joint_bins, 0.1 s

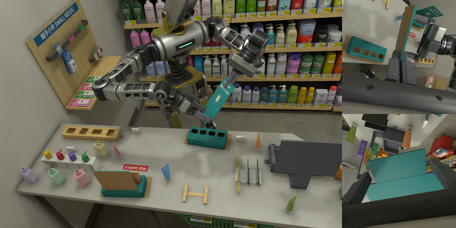R joints 91 64 -86 111 96 -42 149, 512 -154 269, 50 61 -61, -86 35 -36, 110. L joints 79 7 -36 70 -95 97 27, 516 -42 369, 0 -71 -70, -51 -61 61, 2. Torso joints 465. Base. Camera 1183 -550 1027, -69 25 -68, 47 87 -15

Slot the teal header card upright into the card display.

129 132 130 130 131 126 126 255 128 128 128 128 128 128 128 8 128 128 128 128
